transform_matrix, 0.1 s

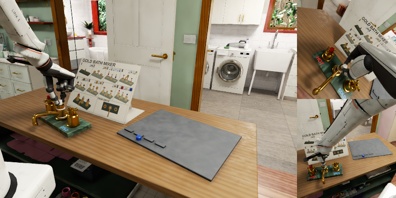R 623 105 121, 1 0 -100, 99 -17 1, 6, tips 21 48 176, 22 86 178, 10 64 89, -14 61 80, -31 60 73. Base. Camera -191 -369 464, 93 6 -36, 8 -100 2
matrix: 0.170 0.985 0.005 0.623 0.985 -0.170 -0.001 0.105 0.000 0.005 -1.000 0.121; gripper: 0.006; thumb: 0.021 0.048 0.176; index: 0.022 0.086 0.178; middle: 0.010 0.064 0.089; ring: -0.014 0.061 0.080; little: -0.031 0.060 0.073
base: 0.000 0.000 0.000

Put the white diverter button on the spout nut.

matrix: 0.171 0.985 0.005 0.623 0.985 -0.171 0.000 0.105 0.001 0.005 -1.000 0.120; gripper: 0.000; thumb: 0.022 0.056 0.175; index: 0.023 0.078 0.176; ring: -0.015 0.061 0.080; little: -0.030 0.059 0.073
